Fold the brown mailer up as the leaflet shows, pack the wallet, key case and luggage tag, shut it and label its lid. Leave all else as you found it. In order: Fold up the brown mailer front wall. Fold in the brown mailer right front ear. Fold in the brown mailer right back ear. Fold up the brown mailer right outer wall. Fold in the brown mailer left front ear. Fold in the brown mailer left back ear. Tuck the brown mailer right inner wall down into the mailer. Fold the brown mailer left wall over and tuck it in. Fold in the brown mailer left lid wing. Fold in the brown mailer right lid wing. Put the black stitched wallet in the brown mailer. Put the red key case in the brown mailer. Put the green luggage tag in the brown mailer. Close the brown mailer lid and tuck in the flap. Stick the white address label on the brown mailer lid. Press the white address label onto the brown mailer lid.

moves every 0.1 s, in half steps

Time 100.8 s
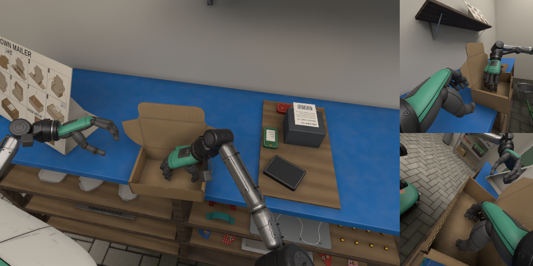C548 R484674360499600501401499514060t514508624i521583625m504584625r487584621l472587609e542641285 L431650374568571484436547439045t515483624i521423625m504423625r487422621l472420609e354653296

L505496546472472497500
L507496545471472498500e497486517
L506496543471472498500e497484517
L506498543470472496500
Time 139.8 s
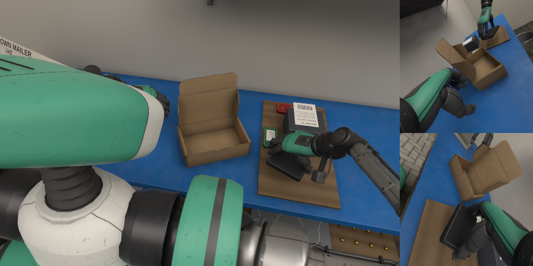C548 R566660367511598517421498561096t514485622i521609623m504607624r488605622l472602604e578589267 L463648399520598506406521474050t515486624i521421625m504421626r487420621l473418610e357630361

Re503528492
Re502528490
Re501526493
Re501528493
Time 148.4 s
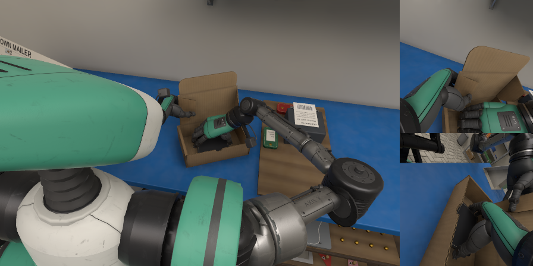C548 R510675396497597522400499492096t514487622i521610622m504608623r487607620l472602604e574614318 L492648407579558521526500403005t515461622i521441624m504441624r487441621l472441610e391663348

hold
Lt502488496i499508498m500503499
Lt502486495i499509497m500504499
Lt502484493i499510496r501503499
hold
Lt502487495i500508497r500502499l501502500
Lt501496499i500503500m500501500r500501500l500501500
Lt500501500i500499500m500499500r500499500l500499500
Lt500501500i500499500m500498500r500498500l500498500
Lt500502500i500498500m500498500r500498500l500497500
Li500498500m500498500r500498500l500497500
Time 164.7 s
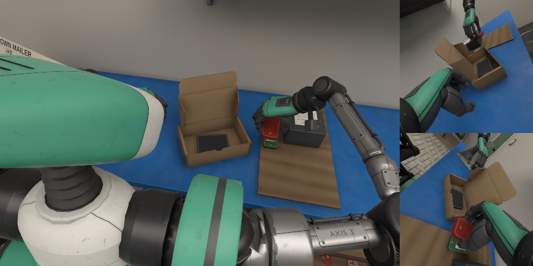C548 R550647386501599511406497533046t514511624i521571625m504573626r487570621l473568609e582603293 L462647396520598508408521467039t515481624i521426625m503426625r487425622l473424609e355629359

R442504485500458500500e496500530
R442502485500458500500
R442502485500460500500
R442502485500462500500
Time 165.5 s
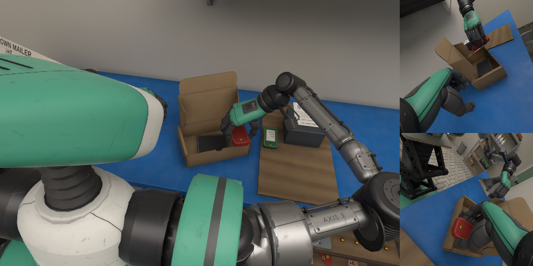C548 R528648381496599510400497492046t514511624i521571625m504573626r487570621l473568609e580604303 L462647396520598507408521467039t515481624i521426625m503426625r487425622l473424609e355629359

R443506496
R443508506
R447512518
R449514528e487500543
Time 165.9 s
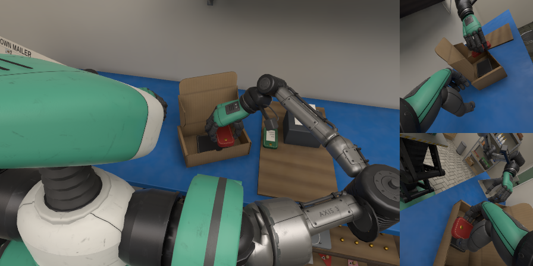C548 R515650382496599510400497492046t514511624i521571626m504573626r487570621l473568609e579605308 L462647396520598508408521467039t515481624i521426625m503426625r487425622l473424609e355629359

R453518533
R456520534
R470536529
R485556525
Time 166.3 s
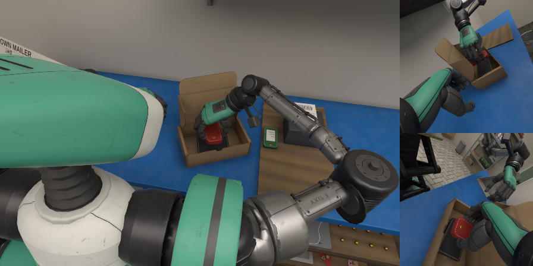C548 R508655388496599510400497492046t514511624i521571626m504573626r487570621l473568609e575606317 L462647396520598508408521467039t515481624i521426625m503426625r487425622l473424609e355629359

R498570514
R500570504
R502558499
R499540498e498508501
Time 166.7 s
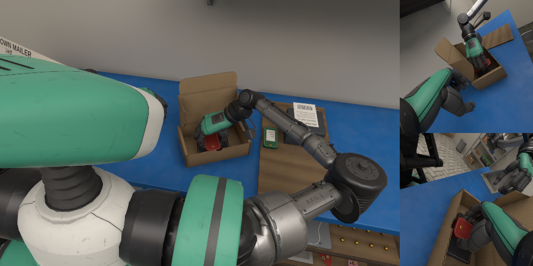C548 R508669390496599510400497492046t514511624i521571626m504573626r487570621l473568609e574611319 L462647396520598508408521467039t515481624i521426625m503426625r487425622l473424609e355629359

R500520500
R500506500502500499500
R502504499
hold
hold
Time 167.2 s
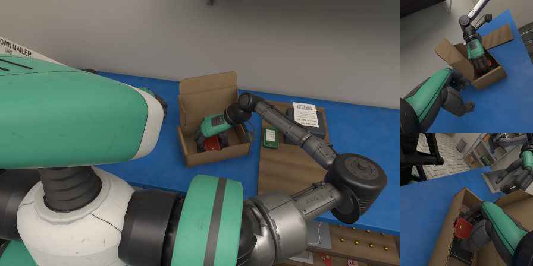C548 R508671390496599511400497492046t514511624i521571626m504573626r487570621l473568609e574611319 L462647396520598508408521467039t515481624i521426625m503426625r487425622l473424609e355629359

R500500500500500500500
hold
hold
hold
R500500500500500500500
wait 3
Rt500511499i499494499m500494498
Rt500503500i500498500m500498500
Rt500499500i500501500m500501500r500501500l500501500
Rt500499500i500502500m500502500r500502500l500502500
Rt500499500i500502500m500502500r500503500l500503500
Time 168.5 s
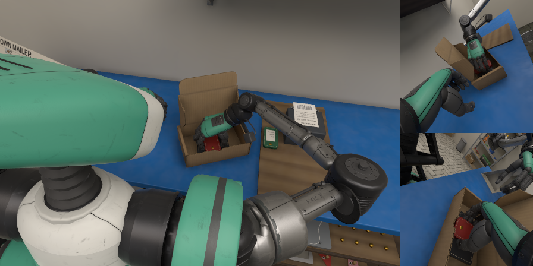C548 R508671390496599512400497492050t514508624i521573626m504574626r487571621l473569609e574611318 L462647396520598508408521467039t515481624i521426625m503426625r487425622l473424609e355629359

Rt500498500i500503500m500503500r500503500l500503500
Rt500496500i500504500m500504500r500504500l500504500
Rt500496500
hold
Rt500502500i500505500m500504500r500505501l500505500
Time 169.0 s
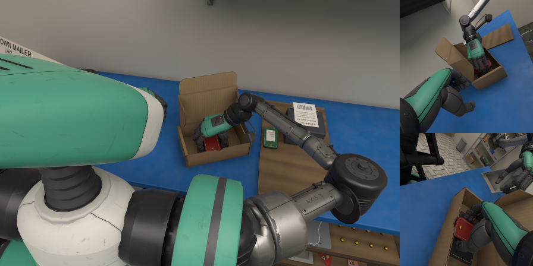C548 R508671390496599512400497492058t514505624i521577626m504578626r487576621l473573609e574611318 L462647396520598508408521467039t515481624i521426625m503426625r487425622l473424609e355629359

R500490500t501505500m500503499r500505501l500510500
R501454497497500499500t501507500i500503499
R505418491r500502500
R511402477
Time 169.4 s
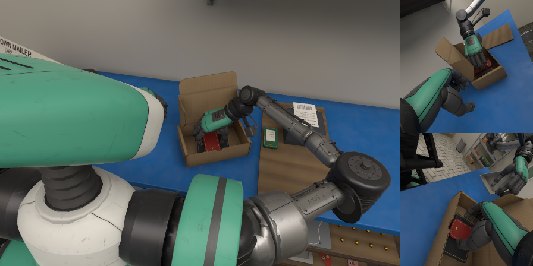C548 R508663390496599511400497492055t515511624i521581625m504581625r487581622l473583609e575609318 L462647396520598507408521467039t515481624i521426625m503426625r487425622l473424609e355629359

R525412464
R553440458t500501500
R577468462e521482440
R594488485
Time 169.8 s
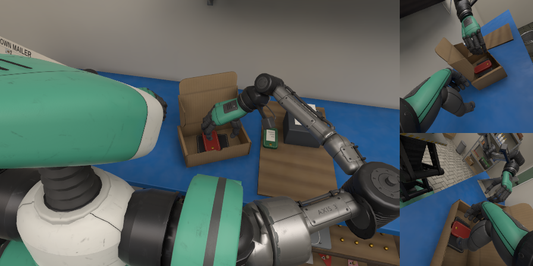C548 R518650382496599511400497492054t515512624i521581625m504581625r487581622l473583609e579605308 L462647396520598507408521467039t515481624i521426625m503426625r487425622l473424609e355629359

R597494510
R584496521
R569494521
R560492516
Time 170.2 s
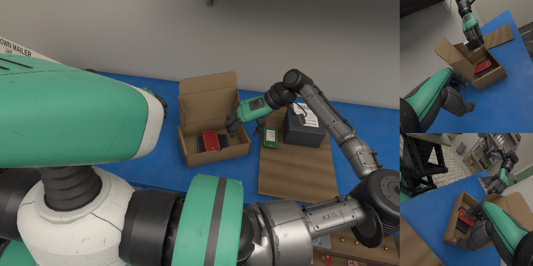C548 R533649384496599511400497492054t515512624i521581625m504581625r487581622l473583609e580604305 L462647396520598507408521467039t515481624i521426625m503426625r487425622l473424609e355629359

R557492513t500497500i500503500m500503500r500504500l499504500
R545496512t500491500i500509500m500509500r500510500l499509499
R533498509t500486500i500514500m500514500r500514500l500512497
R526500508t500483500i500516500m500516500r500516500l500512495
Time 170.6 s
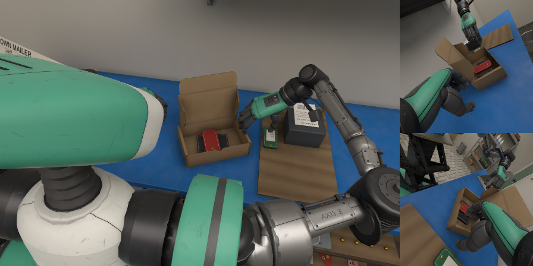C548 R544648387496599510400497492071t515504624i521591625m504590625r487591622l472592608e579605306 L462647396520598508408521467039t515481624i521426625m503426625r487425622l473424609e355629359

R525500506t500483498m500517499r500517499l500513494
R525500506500508500500t500485495i500515496m500516497r500516497l500513493
R527498505500516500500
R527498505501528497500t500494497l500504497
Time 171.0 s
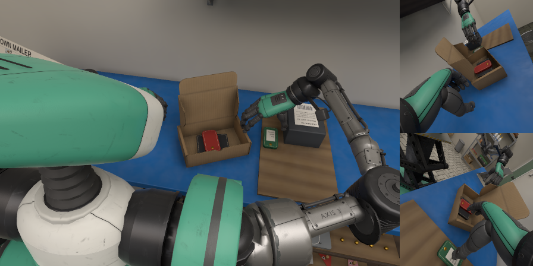C548 R549648389496599510400497497096t515485621i521609622m504610623r487611619l472608600e579605306 L462647396520598508408521467039t515481624i521426625m503426625r487425622l473424609e355629359

R527500505501536497500
R525500506502540499500l499502498
R525498506500542500500
R526498508502542499500
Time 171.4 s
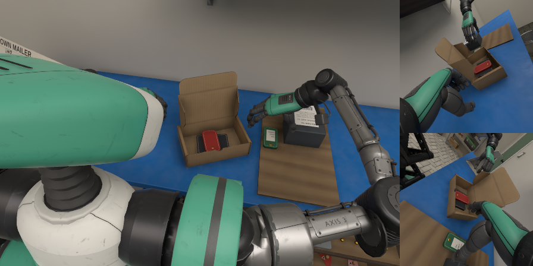C548 R555648390500599511403498523096t515482620i521611621m504612622r487612619l473607601e581604300 L462647396520598508408521467039t515481624i521426625m503426625r487425622l473424609e355629359

R526498508502540499500
R525500506502540499500
R525500506500540500500l499504497
R526500508500540500500
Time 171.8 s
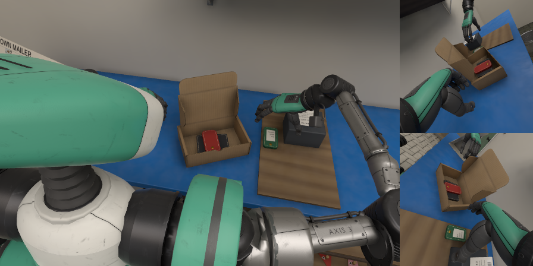C548 R560648392504599511413498549096t515482620i521611621m504612622r487612619l472607600e581604294 L462647396520598508408521467039t515481624i521426625m503426625r487425622l473424609e355629359

R525498511502540499500
R523498511502540499500
R520496515502540499500
R514494520500540500500
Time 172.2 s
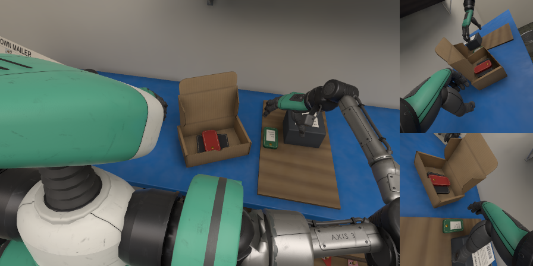C548 R565647394507599510430498572096t515482620i521611621m504612622r487612619l472608600e582603291 L462647396520598508408521467039t515481624i521426625m503426625r487425622l473424609e355629359

R506494522499540498500
R495494522501540497500
R488494521502542499500e501492506
R482494519502542499500
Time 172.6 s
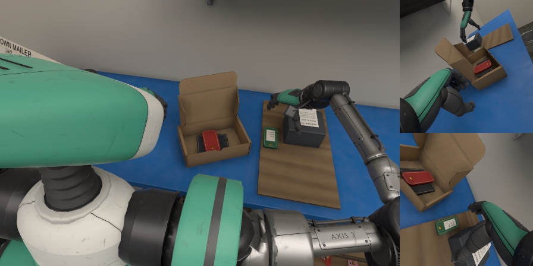C548 R565647398511599507453499588096t515482620i521611621m504612622r487612619l472608599e582603292 L462647396520598508408521467039t515481624i521426625m503426625r487425622l473424609e355629359

R481496520502540499500
R479506516500540500500
R481512516500540500500
R486518513502542499500
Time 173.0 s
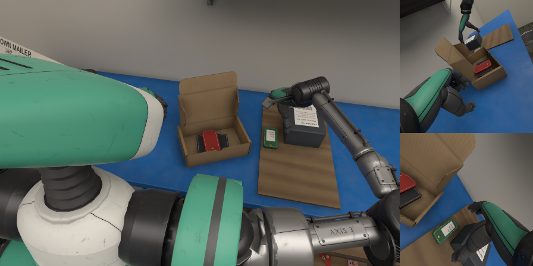C548 R561647402512599505476499597096t515482620i521611621m504612622r487612619l472609599e581602295 L462647396520598508408521467039t515481624i521426625m503426625r487425622l473424609e355629359

R487520510502542499500
R492524506500542500500
R494526505500538500500
R497526503499528498500
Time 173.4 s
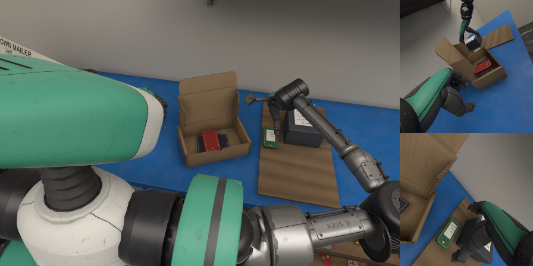C548 R559651403514599501504498600096t515482620i521611621m504612622r487612619l472609599e581604299 L462647396520598508408521467039t515481624i521426625m503426625r487425622l473424609e355629359

R498526501499518498500
R500524500
R499520498
R500512500
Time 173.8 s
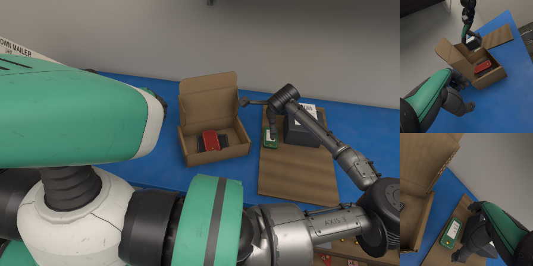C548 R559657404514599499516498599096t515482620i521611621m504612622r487612619l472609599e581605301 L462647396520598508408521467039t515481624i521426625m503426625r487425622l473424609e355629359

R500508500
R500504500
hold
hold
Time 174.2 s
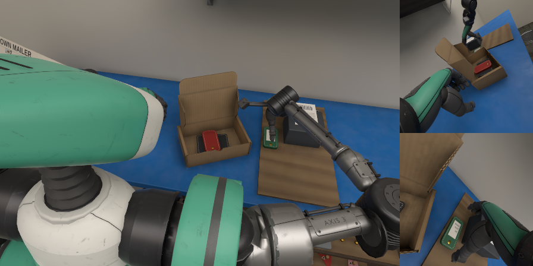C548 R559658404515599499515498599096t515482620i521611621m504612622r487612619l472609599e581605301 L462647396520598508408521467039t515481624i521426625m503426625r487425622l473424609e355629359

R500504500
R501524502
R503546501500502500500e500502504
R503560501
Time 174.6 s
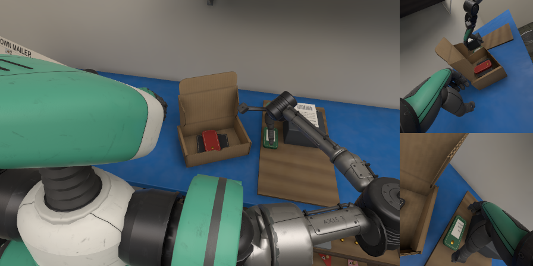C548 R559664404515599499516499599096t515482620i521611621m504612622r487612619l472609599e580606301 L462647396520598508408521467039t515481624i521426625m503426625r487425622l473424609e355629359

R501558502502502499500
R498550501
R499538498
R501520497
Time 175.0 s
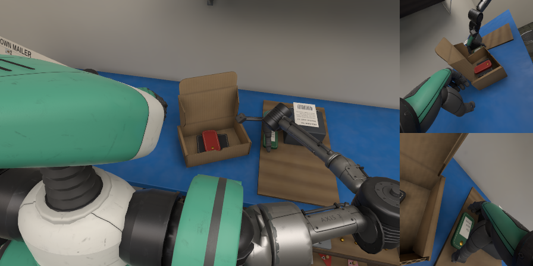C548 R559673404515599500517498599096t515482620i521611621m504612622r487612619l472609599e580608303 L462647396520598508408521467039t515481624i521426625m503426625r487425622l473424609e355629359

hold
hold
Rt500502502i500497502m500498502r500496502l500494504
Rt500508504i500492504m500492503r500491503l500490506
Rt500513505i500487504m500488503r500487502l500488507
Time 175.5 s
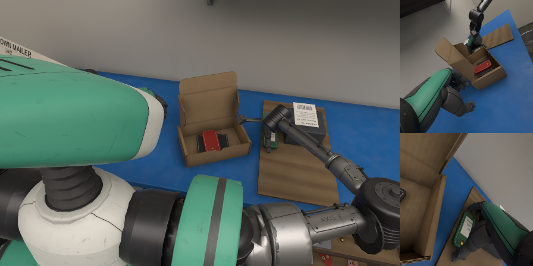C548 R559674404515599500517498599096t515483621i521608623m504609624r487608621l472603603e580608302 L462647396520598508408521467039t515481624i521426625m503426625r487425622l473424609e355629359

Rt500515503i500487502m500488501r500489501
Ri500490501m500489500r500489500
Rt501504501i500499500m500501500r500495500
Ri500498501m500501500
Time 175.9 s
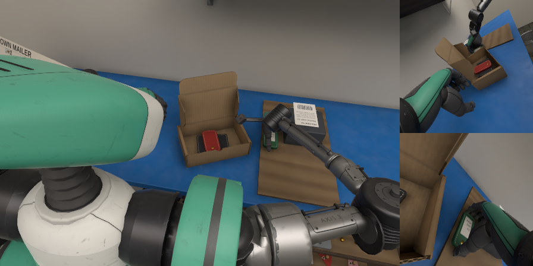C548 R559673404515599500517498599092t514491623i521598625m504598625r487594622l472596607e580608302 L462647396520598508408521467039t515481624i521426625m503426625r487425622l473424609e355629359

Rt501509503i500496501m500499500
R500502500t501513503i500492502m500496500
R500492500
R500476500t501515503i500489501m500494500r500497500l500497501
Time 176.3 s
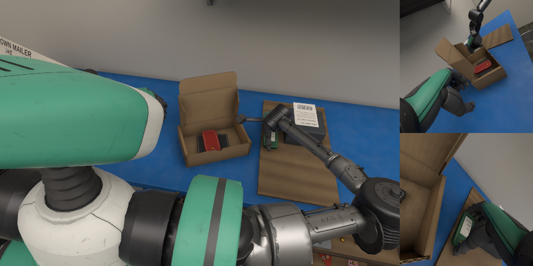C548 R559673404515599499517498599091t514492624i521598626m504599625r487594621l472596607e580608302 L462647396520598508408521467039t515481624i521426625m503426625r487425622l473424609e355629359

R500438500
R500412500
R500430500
hold
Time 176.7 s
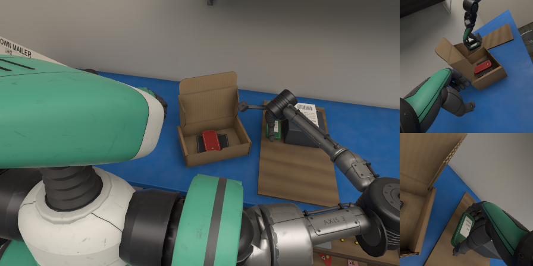C548 R559661404515599500517498599090t515492624i521597625m504598625r487592621l472593608e581605301 L462647396520598508408521467039t515481624i521426625m503426625r487425622l473424609e355629359

R500498500
R500500500
hold
Le507512497
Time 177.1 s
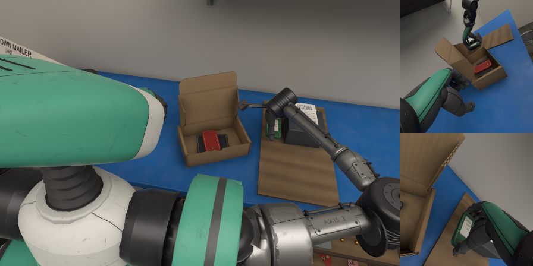C548 R559660404515599500517498599090t515492624i521597625m504598625r487592621l472593608e581605301 L462647396520598507408521467039t515481624i521426625m503426625r487425622l473424609e355629359

L501498497e519536493
Le533558489
Le542570485
L502500499e549572482
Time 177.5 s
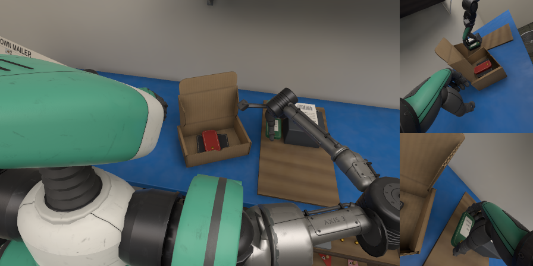C548 R559660404515599500517498599090t515492624i521597625m504598625r487592621l472593608e581605301 L462647396520598508408521467039t515481624i521426625m503426625r487425622l473424609e360639357

Le555570481
Le561568479
Le555554481
hold
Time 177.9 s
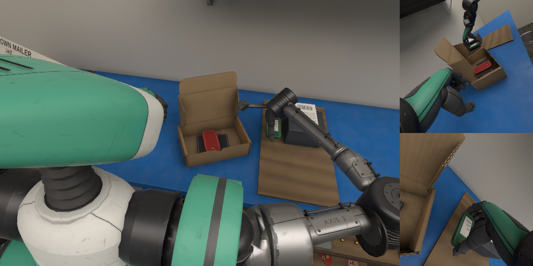C548 R559660404515599500517498599090t515492624i521597625m504598625r487592621l472593608e581605301 L462647396520598508408521466039t515481624i521426625m503426625r487425622l473424609e371652353

Rt499515503
hold
L499500498500502500500
hold
